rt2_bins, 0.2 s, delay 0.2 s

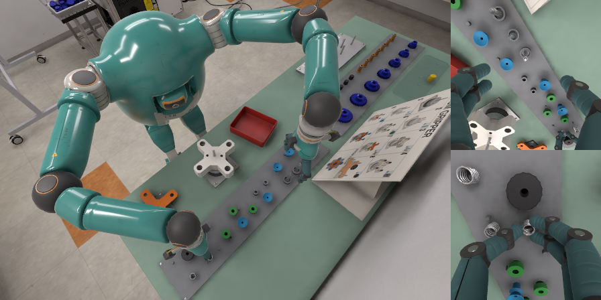R 604 -196 29, 0 0 -100, -100 -2 0, 7, tips 0 -12 145, 12 12 146, -12 12 146. L 599 155 154, 0 0 -100, 88 -47 0, 89, tips 0 54 145, 12 -52 147, -12 -53 146. Base. Camera 745 -158 756, -43 25 -87, 57 82 -5

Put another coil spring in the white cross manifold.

0 114 145 142 128 128 130 255 128 128 128 128 128 128 128 128 128 128 128 128 128 128 128 75 128 128 128 128 128 128 128 128 128 128 128 128
